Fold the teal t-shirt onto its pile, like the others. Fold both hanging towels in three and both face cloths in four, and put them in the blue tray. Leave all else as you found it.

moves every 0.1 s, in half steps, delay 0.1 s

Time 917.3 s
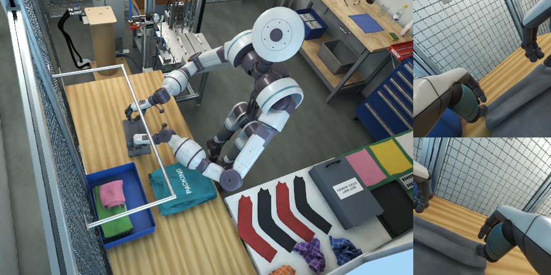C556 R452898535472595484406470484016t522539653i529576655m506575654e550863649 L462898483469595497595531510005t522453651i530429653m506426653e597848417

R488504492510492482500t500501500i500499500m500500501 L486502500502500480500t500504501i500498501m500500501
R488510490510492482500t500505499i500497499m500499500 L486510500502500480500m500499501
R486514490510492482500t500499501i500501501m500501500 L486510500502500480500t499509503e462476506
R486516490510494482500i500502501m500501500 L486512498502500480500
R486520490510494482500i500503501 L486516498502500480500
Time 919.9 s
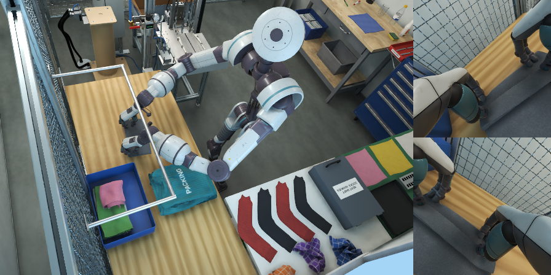C556 R447912531505600502405505468014t521541653i530576655m506576655e532857636 L456909483504600501599495510013t521459653i530426655m506426654e579840425

hold
L500504500
R500502500t500498500 Li501499500
hold
L500502498
Ri500500499
hold
Li499500500
L500504500t501500499
Rt500498500m500499500
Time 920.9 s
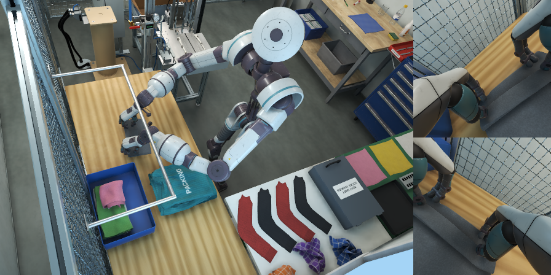C556 R447912531504600502405505468015t521540653i530576654m506576654e532857635 L456909483505600501599495510014t521459653i530425654m506424655e579840425

R500504500t500496500i500503501m500502500 L502504500t501502500i500498501m500499500
R502504500t500491500i500507501m500507500 L504504500t500507500i500494500m500495499
R506504502t500487500i500512501m500512500 L506504500t500511500i500489500m501490499
R506502502t500482500i501516500m500516500 L508504500t500515500i500485500m501486500
R506502502t500481500i501519500m500518500 L506502500t500518500i500483500m501483500
R506504502t501480499i500521499m500519499 L506502500t500519499i500490500m500488500
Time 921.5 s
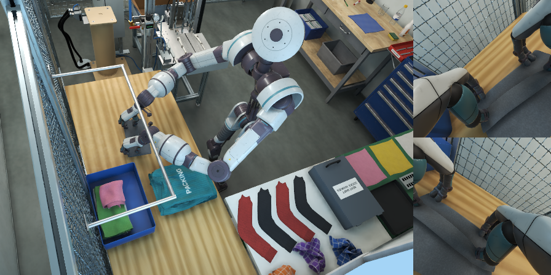C556 R448912531504600502405505468034t521530653i530584654m506585654e533857636 L458910483505600501599495510033t522468653i530415655m506415654e579841424

R506504504t501481499i500521499m500519499 L506502500500500502500t500519499i500493500m499492500
R504502504t501482498i500519498m500518499 L506502500t500518499i500494500m499494501
R504502502t499497501i500514499m500514500 L506502500t500514499i500494500m499495500
R504502502500500502500t499505501m499508500 L506504502
R506502502t499509502i499502501m499502501 L508504502t499502500
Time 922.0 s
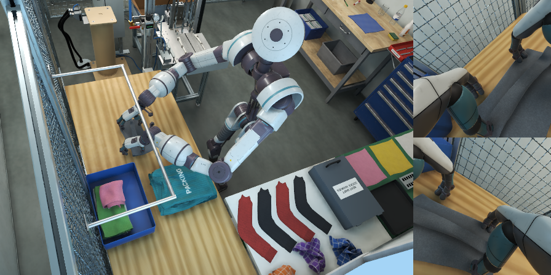C556 R450912531504600502405504468089t522503652i530613653m506613653e534858637 L459910483504600501599496510075t522495652i530400655m506400655e581841423

R506502504i499498501m499497502 L508504502500500502500t499498501m500499500
R506502504i499495501m500494501 L506504500t499495501
R508504504i500493501m500492501 L508506500t499494501
R508504502i500492501m500492501 L506504500t499494501
R506504502i500493501m501493501 L506504500t499494501
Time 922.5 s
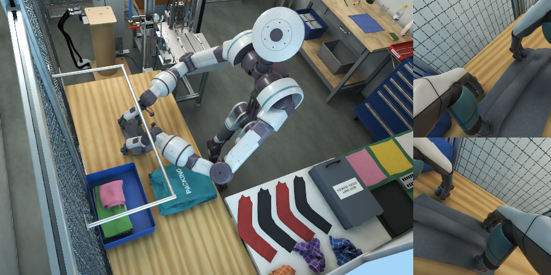C556 R451912532503600501405503468078t521512653i529611654m505611654e535858639 L461910483503600501599497510074t521493652i530398655m506398654e583842423

R506504502i500494500m501494500 L506504500498500502500t499494500
R506504502500500500500i500495500m501495500 L508504500
R508504502i500496500m500496500 L508504500t500495500
R506504502m500497500 L506504500
R506502502 L504504500500500502500
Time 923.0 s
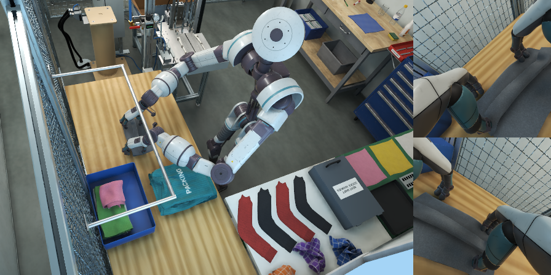C556 R453912533502600501405502468070t521512654i529603654m506603655e536858640 L463910484502600500599498510067t521485653i530398655m506398654e584843422

hold
R502504500 Lt500501501
Ri501499500 L500502500
Rm499500500
Lt500503500
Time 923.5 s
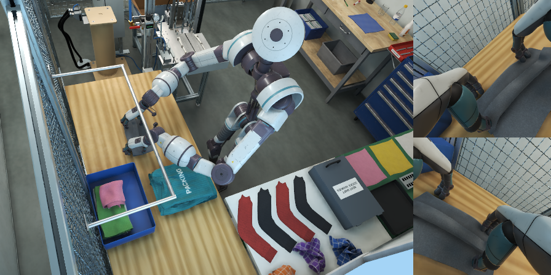C556 R453912533502600501405502468069t521513654i530602655m506602654e536858640 L463910484502600500599498510065t521483653i530398655m506398654e585843422

Ri500500501m499501500
R500500500m500501500 L500502500t500504500
R500492500 L500492500
R500480498i500501500m500501501 L500480500
R498464498i500500499 L498466500t500503500
R500456500i500501499m500501500 L498456500t500501500
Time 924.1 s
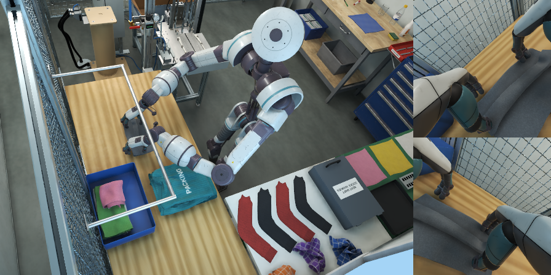C556 R454909533503600501405503468070t521513654i530603655m505603655e536858641 L464908484502600500599498510068t521486654i530398655m506398654e585843421

R500452500 L500452500t500499500
R502456500 L502454502
R500454500 L500456500e492478488
R500458500 L498458500
R500472500 L498472498
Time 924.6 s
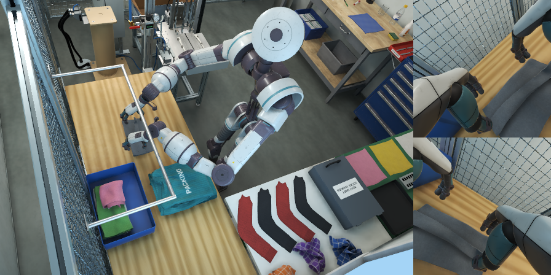C556 R454897533502600501405503468071t521513654i530603654m505604655e533855642 L463895484501600500599499510068t521486654i530398655m506398654e584838418

hold
hold
hold
hold
hold
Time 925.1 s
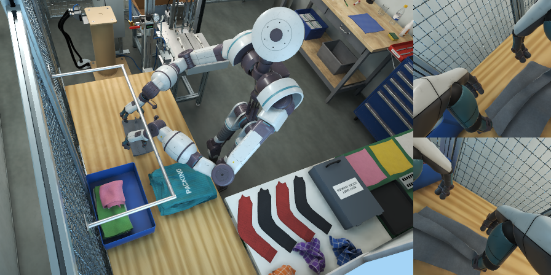C556 R454894533503600501405503468071t521513654i530603654m505604655e532854642 L463893484501600500599499510068t521486654i530398655m506398654e583837417

hold
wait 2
R498502506500498500500 L500502500500504500500t500499500i500502500m500501500
R496502512500496498500 L500504500500506500500t500496500i500505500m500505500
R494502520500494498500 L498506498500510500500
R494504522500492496500 L496508498500514500500t500496500i500505500m500505500
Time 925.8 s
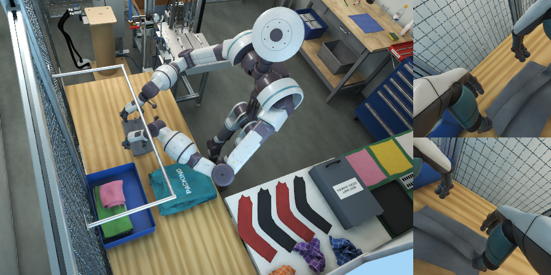C556 R453895534503600502406503466071t521513654i530603654m505604655e532853643 L463893484501600500600499508065t521485654i530400655m506399654e583836417

R494506526502490496500 L496510496502518502500t500496500i500505500m500505500
R492504526502490496500 L496510496502518502500t500496500i500505500m500505500
R494506524500490496500 L498512496500518500500t500496500i500505500m500505500
R494508522500490496500 L498510498500518500500t500496500i500505500m500505501
R494510520502490496500 L498512498500518500500t500495500i500505500m500505501
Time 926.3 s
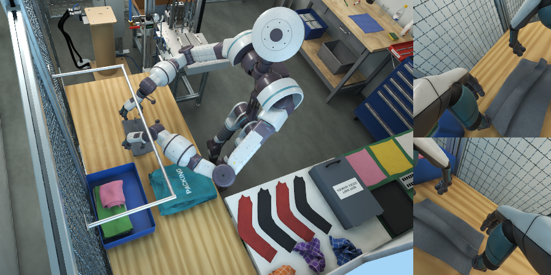C556 R452896540506600503409507458071t521513654i530603654m505604655e532849648 L462895483501600500600499492051t521479654i530408655m506408654e584835416

R496508516502490496500e494484514 L498514498502518500500t500495500i500505500m500505500
R496510512500490496500 L498514498502518500500t500495500i500505500m500506500
R496512512500492496500 L498516498500518502500t500495500i500505500m500506500
R500518510502492496500 L498518498500516502500t500494500i500505500m500506500
R502522508502492496500 L498524498502516500500t500494500i500506500m500506500
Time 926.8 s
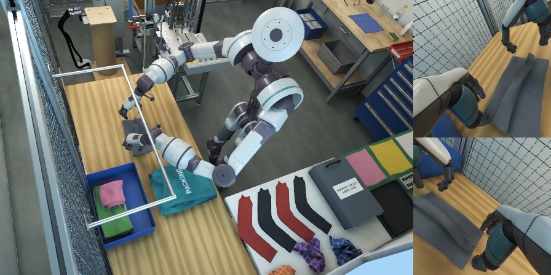C556 R450898545509599505414510451071t521513654i530603654m505604655e531846651 L462899483500600500597500476036t522472654i530416655m506416655e584834414

R502526506502494498500 L498526500502516500500t500494500i500506500m500506500e494492500
R502526506502494498500 L498524500500516500500t500494500i500506500m500506500e494492500
R504520504 L498516498500512500500t500494500i500506500m500506500
R504516502500496498500 L502516498500508500500t500494500i500506500m500506500
Lt499494500i500506500m500506500
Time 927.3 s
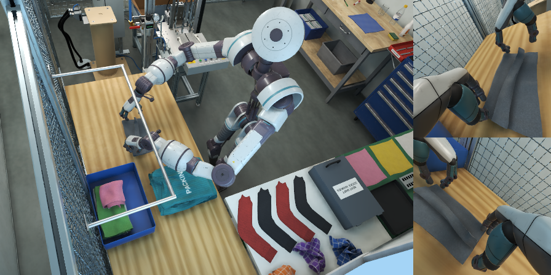C556 R451904546511599507417513446071t521513654i530603654m505604655e532846652 L461905482500600500593500462018t522463654i530425655m506425655e583832415

L500502500t499494499i500506499m500506499
Lt500493499i500506499m500506499
Lt500494500i500505500m500505500
Lm500503500
Lt500496500i500502500
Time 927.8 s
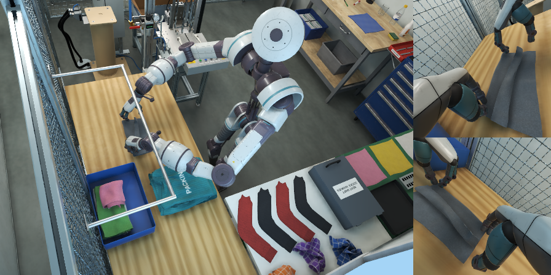C556 R451905546512599507418514445071t521513654i530603654m505604655e532846652 L461906482500600500592500461000t522454653i530434654m506434654e583833415

Lt500497499i500503499m500501499
Lt501487496i500509497m500504498
Lt503477490i499516493m501507496
Lt502483494i499512495m501505498
Lt501492497i500507497m500501500
Lt501500500i501501500m500498502
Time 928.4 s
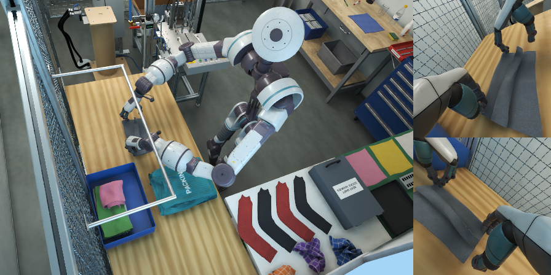C556 R451905546512599507418514445071t521513654i530603654m505604655e532846652 L461906482500600500592500461000t521449652i530436654m506439653e583833415

L500502500t501501500m500498501
L500508500
L500514500
L500516500
L500514500
L500514500t501493498i500505498m500503499
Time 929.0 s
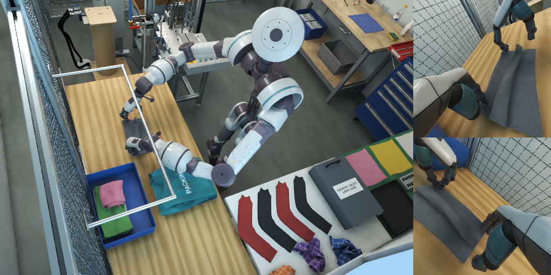C556 R451905546512599508418514445071t521513654i530603654m505604655e532846652 L461908482500600500592500461000t521451653i530436655m506437654e583834415

L500516500t502481493i499513494m500507497
L500512500t504471487i498520491m501510495
L502508500t505471487i498520491
L502506500
Lm500507496
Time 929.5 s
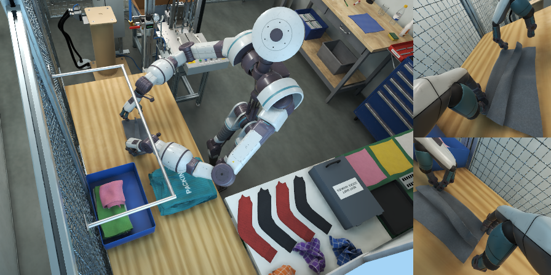C556 R452905546512599507418514445071t521513654i530603654m505604655e532846652 L461911482500600500592500461000t520447652i531438654m507440653e583835416

L500504500i498519490
hold
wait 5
R498504500
R498510500
R502516500
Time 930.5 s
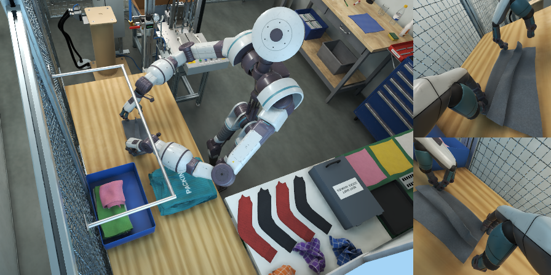C556 R451906547512599507418514445071t521513654i530603654m505604655e532847651 L461911482500600500592500461000t520447652i531438654m507440653e583835416

R504516500
R510512502
R516504506
R518500508
R518500508
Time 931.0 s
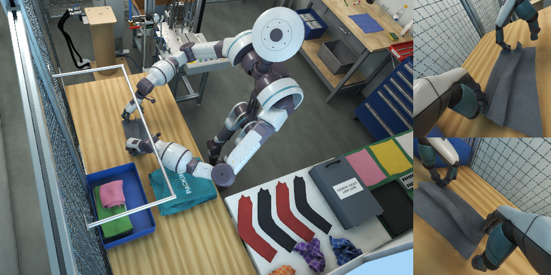C556 R454909547511599508418514445071t521513654i530603654m505604655e533847652 L461911482500600500592500461000t520447652i531438654m507440653e583835416

R520500506
R518500506
R518500506
R520502504
R520502502
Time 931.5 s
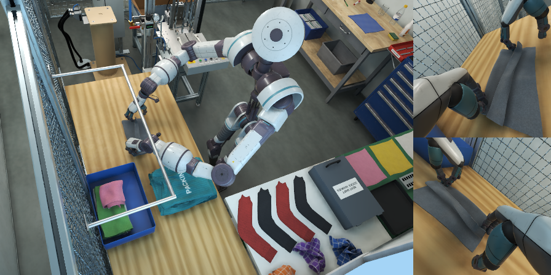C556 R459909549511599507418514445071t521513654i530603654m505604655e536847656 L461911482500600500592500461000t520447652i531438654m507440653e583835416

R520500500
R518498496
R518500494
R516502488
R514502484 L500506500
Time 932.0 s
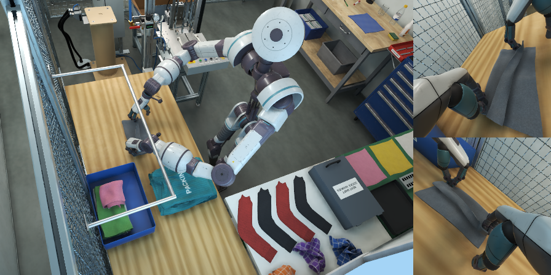C556 R464909548511599507418513445071t521513654i530603654m505604655e538847658 L461911482500600500592500461000t520447652i531438654m507440653e583835416

R510500482
R506500482
R504500480 Li498519491
R504502480
R504502480
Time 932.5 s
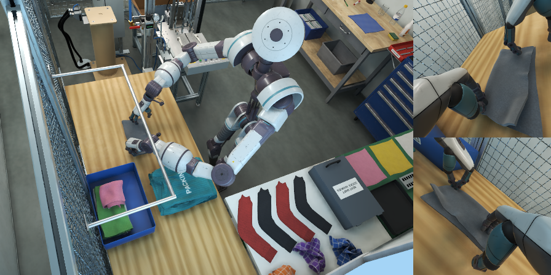C556 R467909544511599507418514445071t521513654i530603654m505604655e538849655 L461911483500600500592500461000t520447652i530437654m507440653e583835416

R504502480
R504500480
R504500480
R504500480
R504500480
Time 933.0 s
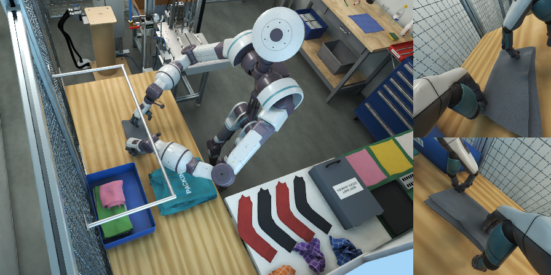C556 R468909538511599507418514445071t521513654i530603654m505604655e537852651 L461911483500600500592500461000t520447652i529437654m507440653e583835416

R504500478
R504500480
R504500480
R504500480
R506502480e492502484
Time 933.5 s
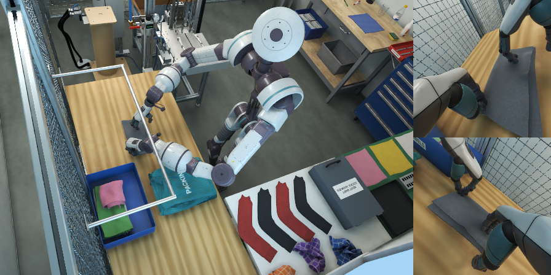C556 R469909533511599507418514445071t521513654i530603654m505604655e536854647 L461911483500600500592500461000t520447652i529437654m507440653e583835416

R504502480
R504500480
R504500480
R504500484
R502500488
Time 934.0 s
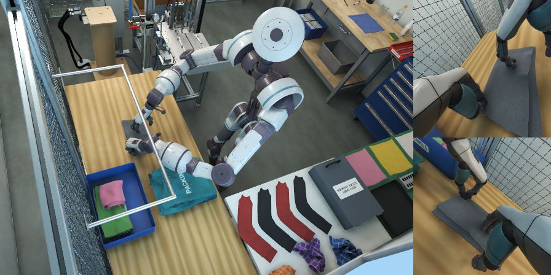C556 R471909528512599507418514445071t521513654i530603654m505604655e535855643 L461911483500600500592500461000t520447652i529437654m507440653e583835416

hold
hold
hold
R500486502500500502500 L502492500500504498500t505478490i500516492m500504497
R498470504498500504500 L504478500500508498500t503499498i501497499m499487502
